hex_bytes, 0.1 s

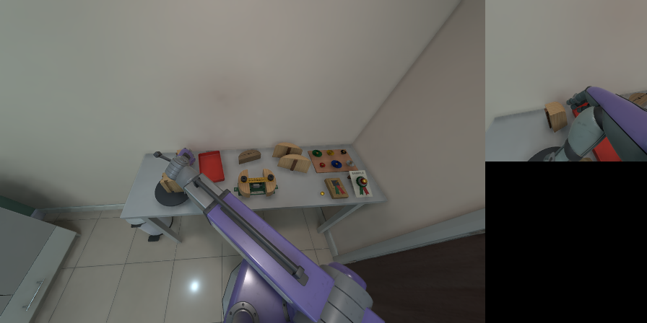R -313 619 493, -59 77 26, 42 1 91, 93, tips 15 -8 122, 21 102 120, 4 103 123, -13 104 120, -28 100 99. Base. Camera 789, 0 79 61, 100 0 0

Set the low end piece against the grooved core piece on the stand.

82784D8407788028A7000800800800800800800800800800800800800800800800800800800
